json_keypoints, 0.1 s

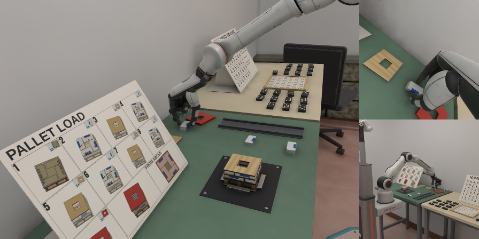R 839 11 29, 0 0 -100, 100 4 0, 16, tips 22 39 177, 21 92 178, 9 62 105, -15 57 94, -31 56 85. Base. Camera 419 871 483, 41 -81 -42, -90 -42 -9
{"arm": {"points": [838.7, 10.6, 148.9, 821.0, 9.7, 28.8, 857.4, 11.3, 28.9], "thumb": [21.5, 39.1, 176.7], "index": [21.5, 92.1, 178.4], "middle": [9.0, 61.5, 105.5], "ring": [-14.6, 56.7, 93.7], "little": [-30.6, 55.8, 84.6]}, "base": [0.0, 0.0, 0.000]}

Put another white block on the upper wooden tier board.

{"arm": {"points": [838.4, 10.4, 147.3, 823.6, 9.7, 27.2, 854.2, 11.0, 27.3], "thumb": [21.5, 43.0, 176.7], "index": [22.5, 86.1, 178.4], "middle": [8.9, 62.0, 105.1], "ring": [-14.7, 56.7, 93.8], "little": [-30.2, 55.8, 84.2]}, "base": [0.1, 0.1, 0.000]}
